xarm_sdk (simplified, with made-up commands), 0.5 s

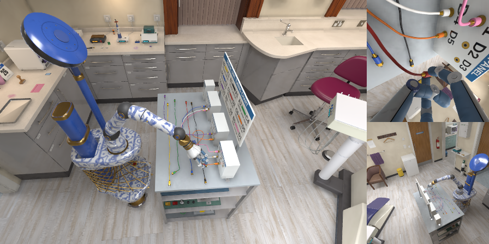R 669 -301 1006, 58 -41 -71, 59 -39 71, 18, tips 0 29 102, 11 2 147, -11 1 146. Base. Camera 496 -793 1968, 6 65 -75, 100 -7 2
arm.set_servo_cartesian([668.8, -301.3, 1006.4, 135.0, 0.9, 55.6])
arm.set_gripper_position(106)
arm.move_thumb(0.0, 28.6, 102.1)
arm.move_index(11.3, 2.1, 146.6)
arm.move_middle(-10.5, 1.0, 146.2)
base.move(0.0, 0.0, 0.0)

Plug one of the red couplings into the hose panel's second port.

arm.set_servo_cartesian([695.7, -285.4, 1030.9, 134.9, 0.3, 76.9])
arm.set_gripper_position(17)
arm.move_thumb(0.0, 28.5, 102.1)
arm.move_index(-4.6, 0.3, 139.3)
arm.move_middle(5.4, -0.3, 138.8)
base.move(0.1, 0.2, 0.0)
